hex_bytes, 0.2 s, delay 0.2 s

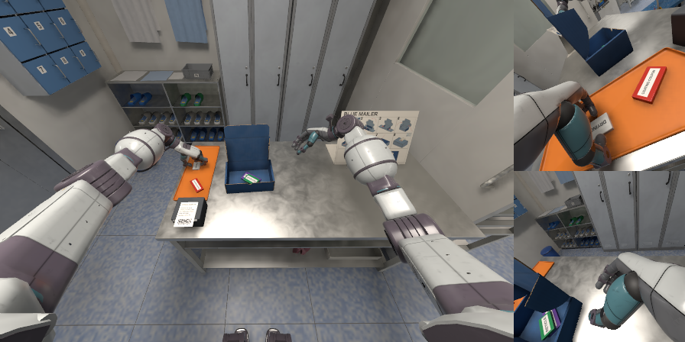R 209 571 674, -69 68 -25, -9 27 96, 46, tips 21 24 153, 30 91 155, 6 91 154. L -352 721 696, 0 100 7, -100 0 -9, 26, tips 24 -26 133, 25 -91 135, 8 -55 93. Base. Head 0 48. Camera 1533, 0 74 67, 100 0 0

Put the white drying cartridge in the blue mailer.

8008008008008008009BE8008008008008008008008008008007FC80A800800800C6B800800800800800800800800800800800800800800
